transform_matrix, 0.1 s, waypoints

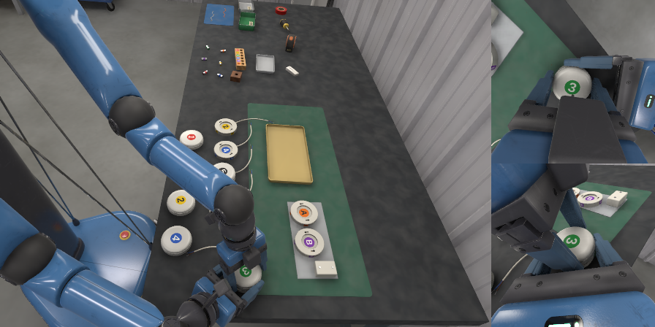R 631 -172 20, 52 76 -38, 83 -55 3, 75. L 637 -173 30, 22 -18 -96, -71 -70 -3, 74. Camera 616 -447 729, -3 65 -76, 99 14 8
right matrix: 0.186 0.832 0.522 0.631 0.331 -0.553 0.764 -0.172 0.925 0.030 -0.379 0.020; gripper: 0.075
left matrix: 0.665 -0.715 0.217 0.637 -0.692 -0.699 -0.183 -0.173 0.282 -0.028 -0.959 0.030; gripper: 0.074

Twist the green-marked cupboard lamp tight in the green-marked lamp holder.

right matrix: 0.185 0.840 0.510 0.631 0.340 -0.541 0.769 -0.171 0.922 0.031 -0.386 0.020; gripper: 0.065
left matrix: 0.628 -0.750 0.207 0.637 -0.725 -0.661 -0.194 -0.172 0.282 -0.028 -0.959 0.030; gripper: 0.064
